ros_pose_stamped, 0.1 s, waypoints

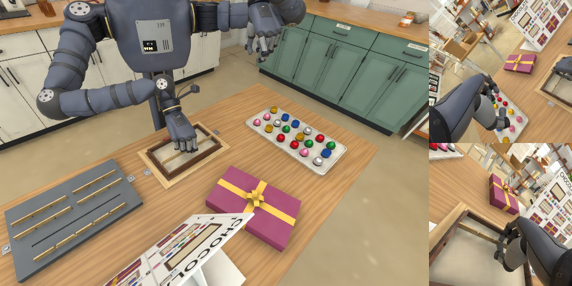R 519 19 4, 14 0 -99, 96 25 13, 0, tips 18 37 107, 20 52 108, 6 44 67, -10 42 59, -22 41 54. L 452 246 264, 0 0 -100, -100 0 0, 22, tips 16 -21 106, 17 -73 108, 6 -44 74, -10 -40 66, -22 -39 60. Base. Camera 966 -67 515, -64 26 -72, 33 94 4
right_pose: {position: {x: 0.5191, y: 0.0193, z: 0.0042}, orientation: {x: 0.610, y: 0.790, z: 0.043, w: 0.055}}
right_gripper: {position: 0.0000}
right_thumb: {thumb_x: 0.0182, thumb_y: 0.0375, thumb_z: 0.1066}
right_index: {index_x: 0.0196, index_y: 0.0519, index_z: 0.1077}
right_middle: {middle_x: 0.0063, middle_y: 0.0438, middle_z: 0.0667}
right_ring: {ring_x: -0.0102, ring_y: 0.0418, ring_z: 0.0589}
right_little: {little_x: -0.0217, little_y: 0.0410, little_z: 0.0536}
left_pose: {position: {x: 0.4521, y: 0.2459, z: 0.2638}, orientation: {x: 0.707, y: -0.707, z: 0.000, w: 0.001}}
left_gripper: {position: 0.0224}
left_thumb: {thumb_x: 0.0164, thumb_y: -0.0208, thumb_z: 0.1059}
left_index: {index_x: 0.0165, index_y: -0.0726, index_z: 0.1076}
left_middle: {middle_x: 0.0062, middle_y: -0.0437, middle_z: 0.0742}
left_ring: {ring_x: -0.0098, ring_y: -0.0402, ring_z: 0.0663}
left_little: {little_x: -0.0215, little_y: -0.0389, little_z: 0.0598}
base: {forward: 0.0000, left: 0.0000, turn_left: 0.000}

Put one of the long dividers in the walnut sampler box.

right_pose: {position: {x: 0.5195, y: 0.0195, z: 0.0018}, orientation: {x: 0.612, y: 0.788, z: 0.043, w: 0.050}}
right_thumb: {thumb_x: 0.0191, thumb_y: 0.0398, thumb_z: 0.1060}
right_index: {index_x: 0.0191, index_y: 0.0494, index_z: 0.1064}
right_middle: {middle_x: 0.0063, middle_y: 0.0439, middle_z: 0.0666}
right_ring: {ring_x: -0.0096, ring_y: 0.0411, ring_z: 0.0600}
right_little: {little_x: -0.0209, little_y: 0.0401, little_z: 0.0544}
left_pose: {position: {x: 0.4522, y: 0.2459, z: 0.2639}, orientation: {x: 0.707, y: -0.707, z: 0.000, w: 0.000}}
left_gripper: {position: 0.0225}
left_thumb: {thumb_x: 0.0163, thumb_y: -0.0206, thumb_z: 0.1059}
left_index: {index_x: 0.0156, index_y: -0.0727, index_z: 0.1076}
left_middle: {middle_x: 0.0069, middle_y: -0.0437, middle_z: 0.0745}
left_ring: {ring_x: -0.0099, ring_y: -0.0401, ring_z: 0.0668}
left_little: {little_x: -0.0204, little_y: -0.0389, little_z: 0.0598}
base: {forward: -0.0002, left: 0.0000, turn_left: 0.000}
